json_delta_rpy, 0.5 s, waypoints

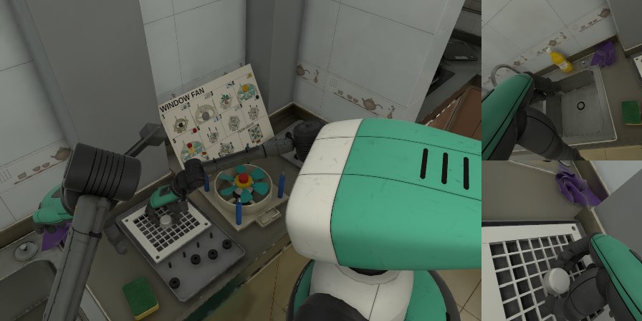R 598 -141 810, 0 1 -100, 90 43 0, 41, tips 15 16 124, 24 70 126, 6 76 125, -10 40 66, -21 39 59. L 424 173 1247, 0 0 -100, -100 0 0, 96, tips 15 12 123, 21 -106 124, 4 -106 125, -13 -107 122, -28 -104 102. Base. Camera 59 356 1719, 35 -64 -69, -87 -49 1

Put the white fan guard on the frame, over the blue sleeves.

{"right": {"position": {"x": -0.1, "y": 0.0, "z": 0.1}, "grip": 0.16, "thumb": {"thumb_x": 1.0, "thumb_y": 14.6, "thumb_z": -1.0}, "index": {"index_x": -0.9, "index_y": -7.2, "index_z": -1.6}, "middle": {"middle_x": 0.0, "middle_y": -10.7, "middle_z": -1.8}, "ring": {"ring_x": 0.0, "ring_y": 0.0, "ring_z": -3.8}, "little": {"little_x": 1.0, "little_y": 0.9, "little_z": -3.6}}, "left": {"position": {"x": -0.1, "y": -0.2, "z": 0.1}}, "base": {"forward": 0.0, "left": 0.2, "turn_left": 0.0}}
